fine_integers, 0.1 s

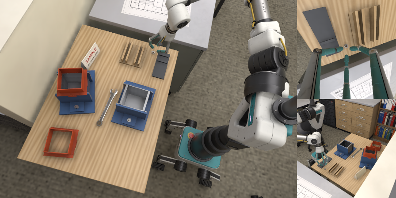R 498 -349 66, 24 -8 -97, 72 -65 23, 26, tips 0 -19 199, 17 9 200, -17 10 199. Base. Camera 421 319 987, 2 -37 -93, -95 -31 10
49754,-34874,6583,26957,12151,2746,2582,0,-1950,19925,1663,941,19969,-1665,981,19921,0,0,0

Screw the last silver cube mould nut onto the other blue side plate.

50700,-35190,3754,28138,12826,884,2625,0,-1970,19930,1708,978,19941,-1689,1005,19930,-1,5,-1
